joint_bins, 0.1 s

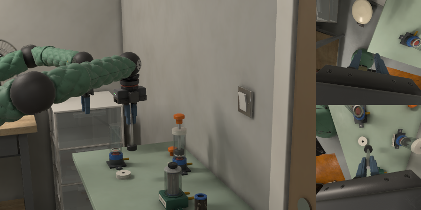R joints 129 55 -120 104 -70 88 131, 745 -356 224, 0 0 -100, 100 4 0, 11. L joints 105 33 -91 110 -76 92 -102, 680 20 183, 0 0 -100, 0 -100 0, 38. Torso joints 546. Camera 156 -1963 724, 39 89 -25, 91 -40 -2

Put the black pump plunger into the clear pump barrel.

129 123 131 128 132 130 119 0 128 128 128 128 128 128 128 87 127
